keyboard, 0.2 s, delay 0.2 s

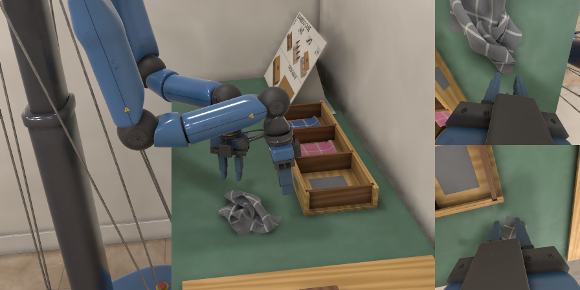R 121 728 1115, 11 99 -6, 5 -6 -100, 31. L -13 751 1221, 0 100 1, -96 0 27, 31. Base. Camera 825, -3 47 88, 100 7 0

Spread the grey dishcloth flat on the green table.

R> a9 f7 s5 i1 e7 j2
